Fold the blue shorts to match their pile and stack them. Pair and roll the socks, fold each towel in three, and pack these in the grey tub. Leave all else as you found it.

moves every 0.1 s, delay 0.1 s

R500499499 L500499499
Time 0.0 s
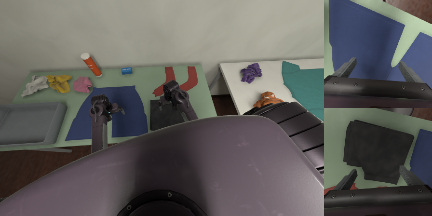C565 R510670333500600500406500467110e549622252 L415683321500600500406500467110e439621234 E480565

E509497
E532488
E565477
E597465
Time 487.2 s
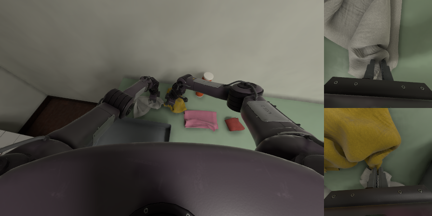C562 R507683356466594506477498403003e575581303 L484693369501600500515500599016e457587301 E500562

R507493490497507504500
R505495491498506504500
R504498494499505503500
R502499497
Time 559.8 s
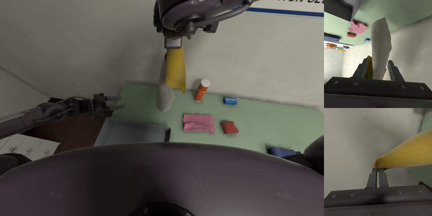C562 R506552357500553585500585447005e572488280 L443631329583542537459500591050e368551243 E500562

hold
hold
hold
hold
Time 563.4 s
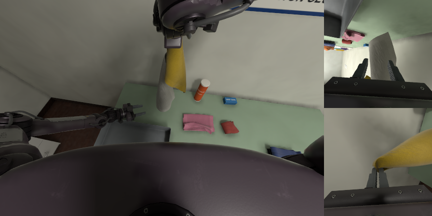C562 R506552357500553585500585447005e572488280 L467669337584537539458500591050e383579272 E500562

hold
hold
hold
hold
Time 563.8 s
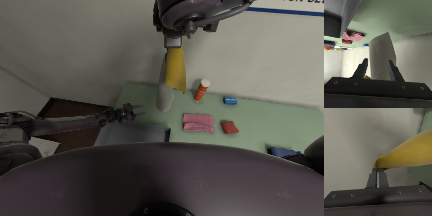C562 R506552357500553585500585447005e572488280 L467669337584537539458500591050e383579272 E500562

hold
hold
B500501500
B501507500
B503519500
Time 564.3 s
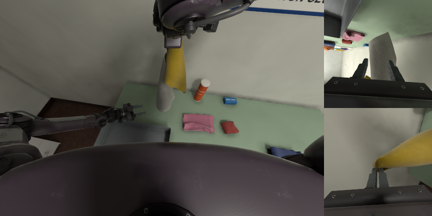C562 R506552357500553585500585447005e571488280 L467669337584538539458499591050e382579272 E500562

B505531500
B507540500
B508546500
B509549500
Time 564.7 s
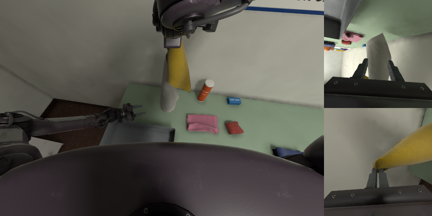C562 R505552357500553585500585447005e567488281 L466669337584538539458499591050e379579273 E500562

B508547499
B507541499
B505532500
B504522500
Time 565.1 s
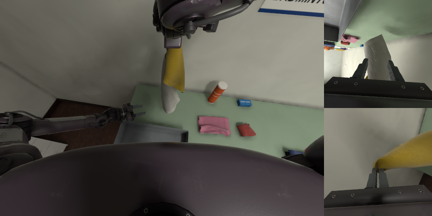C562 R507552357501553585500585447005e573488280 L468669337584537539458500591050e384579272 E500562

B502510500
hold
hold
hold
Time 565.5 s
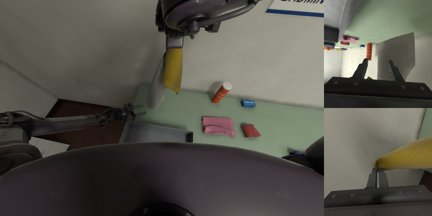C562 R507552357500553585500585447005e574488280 L468669337584537539459500591050e384579272 E500562

R498499498
hold
hold
hold
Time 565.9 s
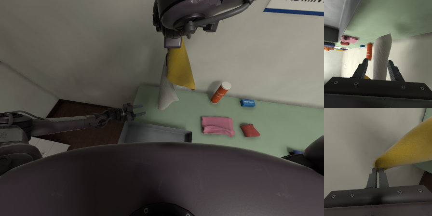C562 R506552357500553585500585447005e572488280 L467669337584537539458500591050e383579272 E500562

hold
hold
L502499499
R501499498
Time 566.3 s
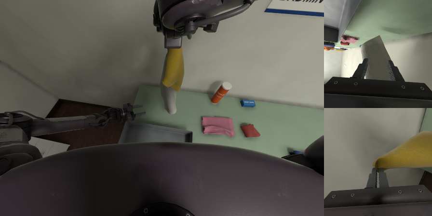C562 R506552357500553585500585447005e572488280 L467669337584537539458500591050e383579272 E500562

hold
hold
hold
hold
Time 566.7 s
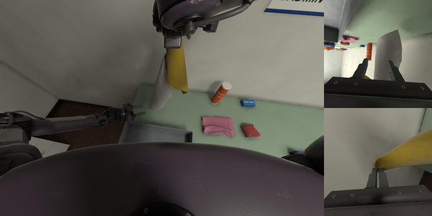C562 R506552357500553585500585447005e572488280 L467669337584537539458500591050e383579272 E500562

hold
hold
hold
hold
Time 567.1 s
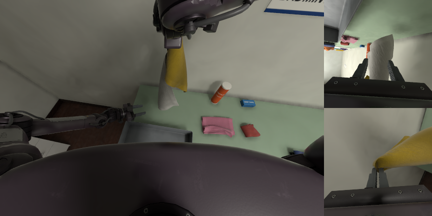C562 R506552357500553585500585447005e572488280 L467669337584537539458500591050e383579272 E500562

hold
hold
hold
hold
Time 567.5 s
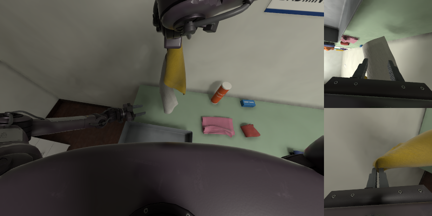C562 R506552357500553585500585447005e572488280 L467669337584537539458500591050e383579272 E500562

hold
hold
hold
hold
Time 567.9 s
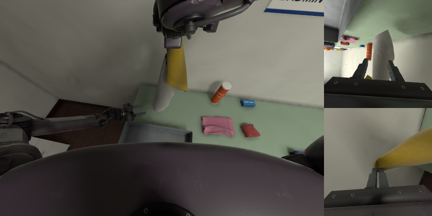C562 R506552357500553585500585447005e572488280 L467669337584537539458500591050e383579272 E500562

hold
hold
hold
hold
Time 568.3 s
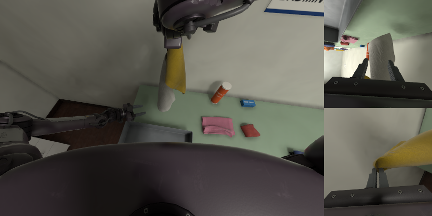C562 R506552357500553585500585447005e572488280 L467669337584537539458500591050e383579272 E500562

hold
hold
hold
hold
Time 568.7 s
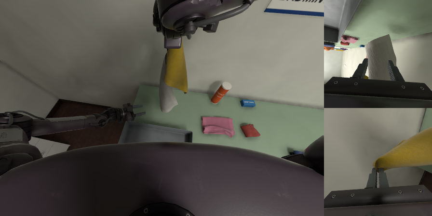C562 R506552357500553585500585447005e572488280 L467669337584537539458500591050e383579272 E500562

hold
hold
hold
hold
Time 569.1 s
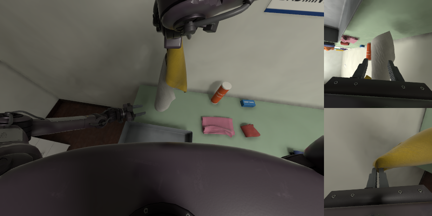C562 R506552357500553585500585447005e572488280 L467669337584537539458500591050e383579272 E500562

hold
hold
hold
hold
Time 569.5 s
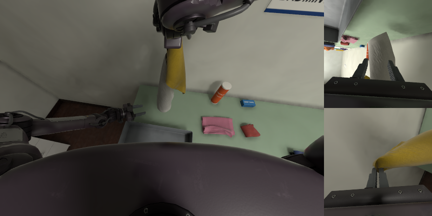C562 R506552357500553585500585447005e572488280 L467669337584537539458500591050e383579272 E500562

hold
hold
hold
hold
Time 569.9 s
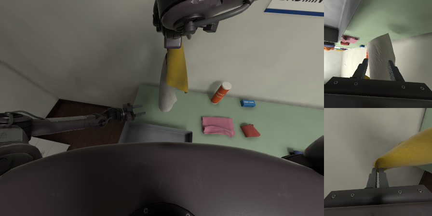C562 R506552357500553585500585447005e572488280 L467669337584537539458500591050e383579272 E500562

hold
hold
hold
hold
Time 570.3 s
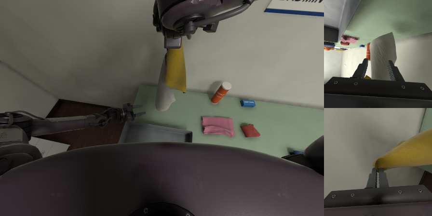C562 R506552357500553585500585447005e572488280 L467669337584537539458500591050e383579272 E500562

hold
hold
hold
hold
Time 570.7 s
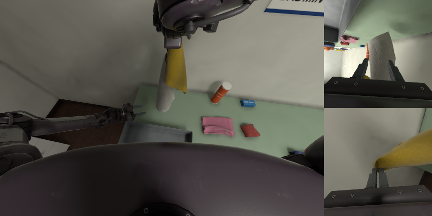C562 R506552357500553585500585447005e572488280 L467669337584537539458500591050e383579272 E500562

hold
hold
hold
hold
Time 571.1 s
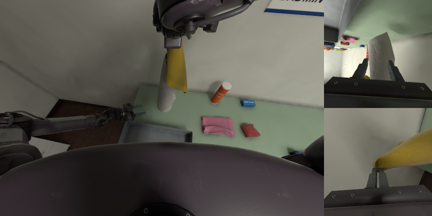C562 R506552357500553585500585447005e572488280 L467669337584537539458500591050e383579272 E500562

hold
hold
hold
R502499503 L498497499501501504490
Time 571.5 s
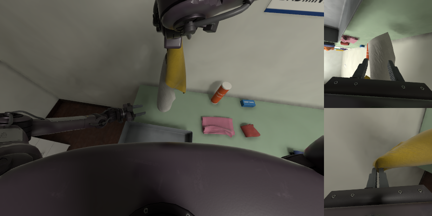C562 R506552357500553585500585447005e572488280 L467669337584537539458500591050e383579272 E500562

R503499509501501500500 L495495500501502509500
R504499514502502500500 L491494501502504514500
R503499517 L489494501502505517500
R503499517502501500500 L489493502502504517500
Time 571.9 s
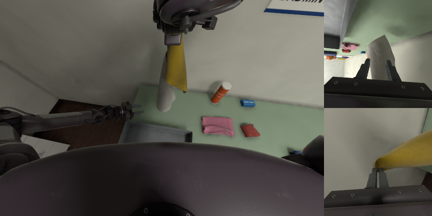C562 R507552363502552586499586448005e571490283 L463667338578552536464490593040e380571273 E500562

R503499515503501500500 L490494502502504517500
R503499513503501500500 L490494501502505517500
R503499512502501500500 L491494501502505517500
R503499511501501500500e493502504 L490494501502504517500
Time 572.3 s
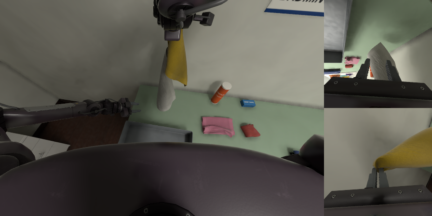C562 R508552370504549587498587451005e570491285 L458664339564569533475479594040e378563273 E500562

R502499511502501500500 L490495502502504516500
R501499509502501500500 L491495502502504515500e502488508
R501499509 L492496502502504514500e505489512
R501499508501501500500 L492496502501504514500e505491511
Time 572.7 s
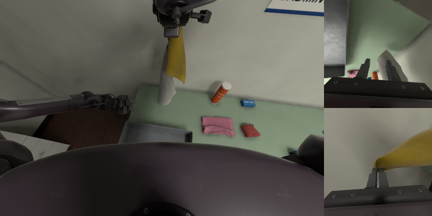C562 R508552375505548588498588452005e568492286 L454663340549581532486471595040e378558276 E500562

R501499507 L492496502501504514500
R500499505501501500500 L492496502502503513500
R500499504 L492497501502503512500
R500499504501501500500 L492497502501503511500
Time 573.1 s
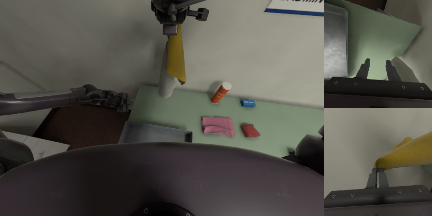C562 R507552378506547588497588453005e566493287 L450661341534589532498467594040e379555278 E500562

R500499504 L493497502501502510500
R500500503 L493497503501502509500
R500500503 L493498502501503509500
R499500502501501500500 L493498503501502509500
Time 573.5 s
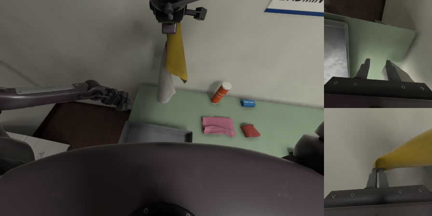C562 R507553381507547588497588453005e564493289 L446661343522592532506466594040e381554281 E500562

R499500501 L494498502501502508500
R499500501 L493498502501502507500
R499499500 L493498502501501506500
R498499500 L494498503501501505500
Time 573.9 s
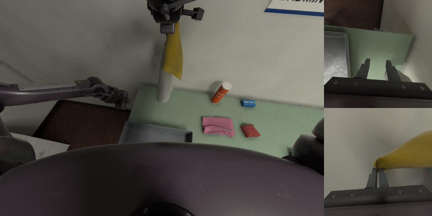C562 R505553382508547588497588453005e563494289 L443660344513594533512466593040e383553283 E500562

R498500500500501501500 L494498503501501505500
R498501499 L495499503500501504500
R499500499 L495499502500501503500
R499500499 L495499502500501503500
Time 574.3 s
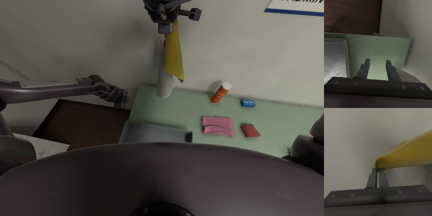C562 R504554382508547588496588453005e561494290 L440660346508594533516466593040e384552285 E500562

R498500499 L495499503
R498500499 L495499503501500501500
R498502498 L495499504
R497507494500500501500 L495500506
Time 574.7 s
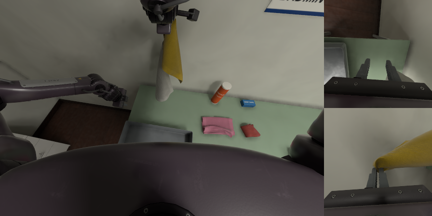C562 R503554382508547588496588453005e560495291 L437660348506594534517466592040e384552285 E500562

R496511490499500501500 L496501507
R495513488498500500500 L498502507e506500507
R495514487497501500500 L500502507e508499509
R496514487 L501501507
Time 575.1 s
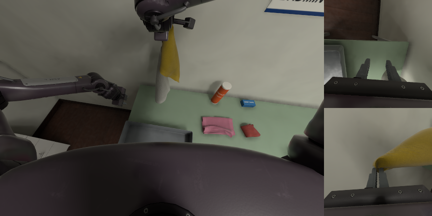C562 R500560378508550586495587450005e557496292 L436661352506594534517466592040e385552287 E500562

R496513488498500500500 L502501505
R496513488497500501500e494503502 L502501504
R496512488497500501500 L502500504
R496512488498500500500 L502500504
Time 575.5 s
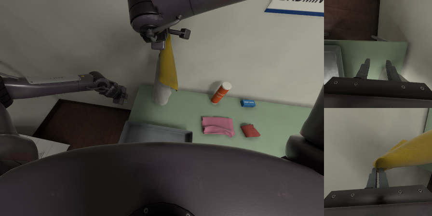C562 R498566374508553584494585447005e555497293 L436662354506594534517466592040e387553288 E500562

R496512488498500500500 L502501504
R496512488498500500500 L502501504
R496512488497500501500 L502501504
R496512487497500501500 L502501504
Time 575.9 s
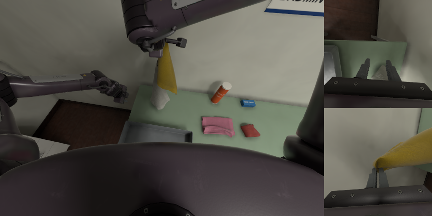C562 R495572369508556582494583444005e553499294 L436663357506594534517466592040e388553290 E500562

R497512487498500500500 L502500504
R497512487498500500500 L502500504
R496512487497500500500 L501500503
R496512487497500501500 L502500503
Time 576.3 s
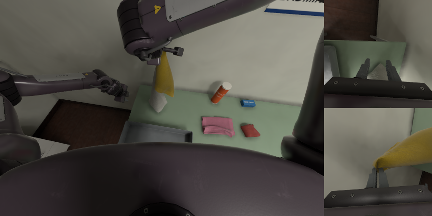C562 R493578364508560580494580441005e551500296 L437664359506594534517466592040e390554291 E500562

R497512487497500501500e493503502 L502500503
R497512487497500500500 L501501503
R497511487497500500500 L501500502
R496511486497500500500e491501499 L502500502
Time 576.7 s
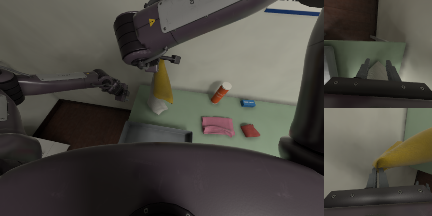C562 R491584359507563577494578437005e548501296 L437664361506594534517466592040e391554292 E500562

R497511486497500500500e487497495 L502500502
R497512486497500501500e489499497 L501500502
R497511486497500501500 L501500501
R497511486497500500500 L502500501
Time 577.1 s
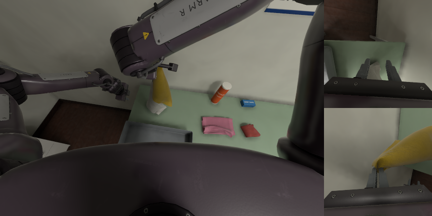C562 R489589354507566575493575434005e544500295 L437665362506594534517466592040e392555293 E500562

R497511486497500500500 L502499501
R498511486497500500500 L501499501
R498510486497500501500
R499506490
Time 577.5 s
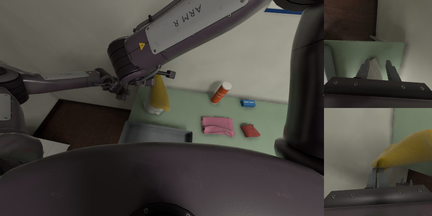C562 R487594348507570571493572431005e542502296 L437665363506594534517466592040e392555293 E500562

hold
L501499499
R501499499
hold
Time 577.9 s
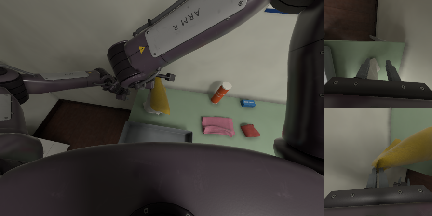C562 R487595347506570571493571430005e542503296 L437665363506594534517466592040e392555293 E500562

hold
R501499499
hold
hold
